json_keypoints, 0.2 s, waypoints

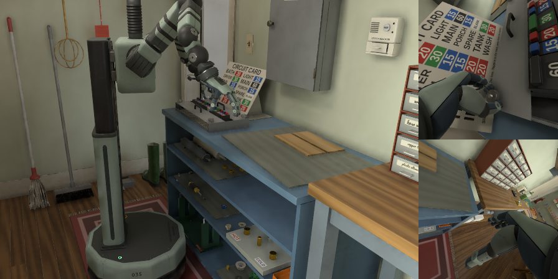R 342 -538 247, 0 0 -100, 77 -64 0, 81, tips 13 -10 103, 18 89 104, 3 90 105, -11 90 102. L 464 439 66, 1 -1 -100, -89 46 -1, 28, tips 16 -19 104, 21 -59 105, 6 -59 105, -8 -36 47. Base. Camera 75 -1700 566, 17 93 -33, 98 -18 1
{"right": {"points": [342.3, -538.3, 367.5, 303.3, -506.4, 247.5, 380.8, -570.5, 247.4], "thumb": [12.5, -10.4, 103.3], "index": [17.7, 89.0, 104.3], "middle": [3.3, 89.6, 105.3], "ring": [-10.5, 89.9, 102.2]}, "left": {"points": [463.0, 439.9, 186.2, 442.4, 450.2, 66.0, 484.8, 428.1, 66.4], "thumb": [16.1, -18.9, 103.7], "index": [20.5, -59.5, 105.5], "middle": [6.0, -59.2, 104.9], "ring": [-8.2, -36.3, 47.0]}, "base": [0.0, 0.0, 0.000]}

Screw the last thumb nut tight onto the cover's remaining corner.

{"right": {"points": [343.1, -536.9, 367.8, 304.0, -505.2, 247.9, 381.6, -569.2, 247.8]}, "left": {"points": [464.2, 441.2, 185.5, 443.6, 451.3, 65.3, 486.1, 429.1, 65.7], "thumb": [15.1, -18.1, 103.7], "index": [20.6, -59.3, 105.5], "ring": [-8.2, -35.5, 49.8]}, "base": [0.0, -0.1, 0.000]}
